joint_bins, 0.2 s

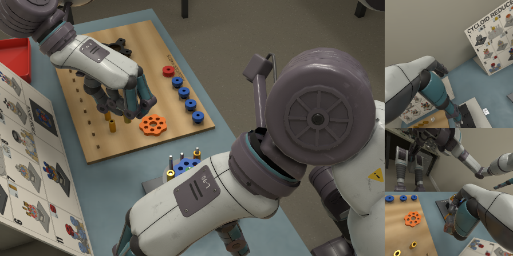R joints 130 41 -93 88 140 -87 -88, 692 -98 920, -11 13 -98, -67 72 18, 0, tips 24 43 133, 27 71 135, 9 56 79. L joints 111 56 -48 115 65 -97 47, 734 276 1047, 0 0 -100, -100 0 0, 119, tips 22 14 152, 30 -130 154, 6 -130 154. Torso joints 284. Camera 824 529 1538, -27 -65 -72, -93 37 1

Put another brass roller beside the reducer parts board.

120 131 125 120 123 122 111 0 128 128 128 128 128 128 128 128 128 128 128 128 128 128 128 128 255 128 128 128 128 128 128 128 128 128 128
